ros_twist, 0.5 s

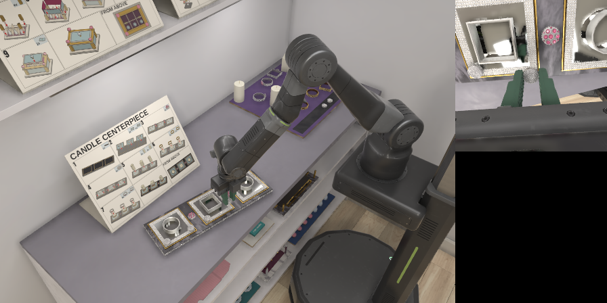R 405 399 65, 0 -1 -100, -23 -97 1, 20. Base. Camera -157 1075 1107, 47 -56 -68, -77 -64 -1

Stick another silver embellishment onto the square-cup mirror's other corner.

twist: {linear: {x: 0.002, y: 0.001, z: -0.048}, angular: {x: 0.00, y: 0.00, z: 0.00}}
gripper: {position: 0.010}
cmd_vel: {linear: {x: 0.000, y: 0.000}, angular: {z: 0.000}}
